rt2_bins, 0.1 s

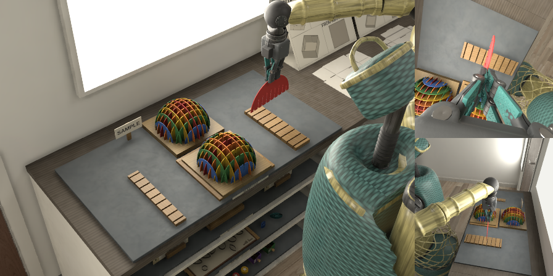R 614 -162 998, -1 0 -100, -99 -12 1, 2. Base. Camera -450 907 2063, 59 -44 -67, -60 -80 0

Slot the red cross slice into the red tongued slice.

0 124 142 132 128 128 150 255 128 128 128
